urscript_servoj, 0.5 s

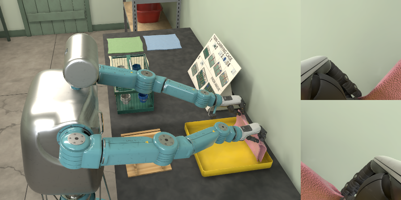R joints 87 1 -89 28 3 -26 86, 832 -92 927, 62 2 -79, 79 3 62, 2, tips 16 36 125, 22 52 126, 9 52 126. L joints 86 2 -87 29 3 -25 84, 833 100 925, 61 -2 -79, -79 3 -61, 0, tips 15 -33 125, 21 -48 125, 3 -45 125. Torso joints 248. Base. Camera 215 -947 1855, 13 79 -60, 99 -16 -1
servoj([1.5117, 0.0153, -1.5527, 0.4972, 0.0513, -0.4530, 1.4957]) # right
rq_move(251) # right
set_thumb([0.016, 0.036, 0.125]) # right
set_index([0.022, 0.052, 0.126]) # right
set_middle([0.009, 0.052, 0.126]) # right
servoj([1.5021, 0.0359, -1.5182, 0.5099, 0.0468, -0.4427, 1.4650]) # left
rq_move(255) # left
set_thumb([0.015, -0.033, 0.125]) # left
set_index([0.021, -0.048, 0.125]) # left
set_middle([0.003, -0.045, 0.125]) # left
set_torso([0.248])
set_base([0.000, 0.000, 0.0000])

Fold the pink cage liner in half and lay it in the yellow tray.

servoj([1.5120, 0.1629, -1.6013, 0.8264, 0.0681, -0.6339, 1.5379]) # right
rq_move(255) # right
set_thumb([0.020, 0.072, 0.106]) # right
set_index([0.018, 0.024, 0.112]) # right
set_middle([0.005, 0.040, 0.119]) # right
servoj([1.4895, 0.1933, -1.5580, 0.8477, 0.0429, -0.6148, 1.5137]) # left
set_thumb([0.019, -0.070, 0.107]) # left
set_index([0.018, -0.025, 0.113]) # left
set_middle([0.006, -0.035, 0.118]) # left
